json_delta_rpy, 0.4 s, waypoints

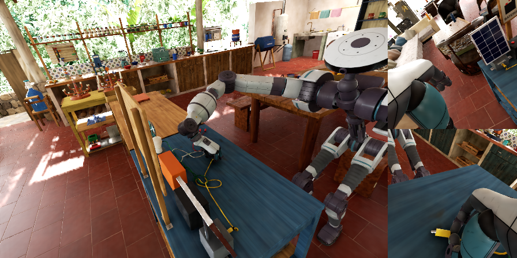R 729 -302 11, -14 -8 -99, -42 91 -1, 0, tips 24 47 133, 27 68 135, 9 55 80. L 657 355 381, 0 0 -100, -100 0 0, 119, tips 21 14 152, 30 -130 154, 6 -130 154. Base. Camera 1156 395 676, -37 -79 -48, -87 48 -11

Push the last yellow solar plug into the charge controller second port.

{"right": {"position": {"x": 17.6, "y": 6.6, "z": 51.0}, "rotation": {"roll": 1.3, "pitch": 2.0, "yaw": 25.4}, "thumb": {"thumb_x": 1.0, "thumb_y": 5.0, "thumb_z": -2.0}, "index": {"index_x": 1.0, "index_y": -5.0, "index_z": -2.0}, "middle": {"middle_x": 0.0, "middle_y": 0.0, "middle_z": -0.1}}, "left": {"position": {"x": 0.1, "y": 0.5, "z": -0.1}}}
